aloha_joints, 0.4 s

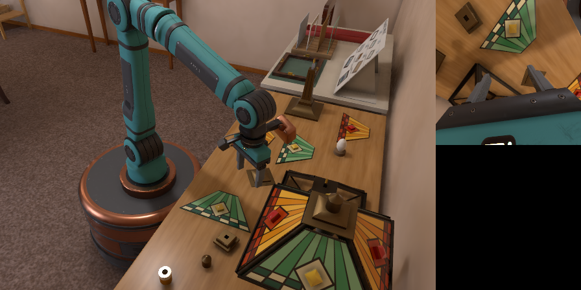R joints 3 1 107 0 72 -78, 655 -34 142, 0 1 -100, -97 26 0, 78. Base. Camera 1061 -620 809, -53 58 -62, 74 68 1
[0.059, 0.019, 1.864, 0.007, 1.254, -1.369, 0.71, 0.000, 0.000, 0.000]

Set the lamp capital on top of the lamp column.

[0.225, 0.117, 1.828, 0.001, 1.190, -1.786, 0.71, 0.000, 0.000, 0.000]
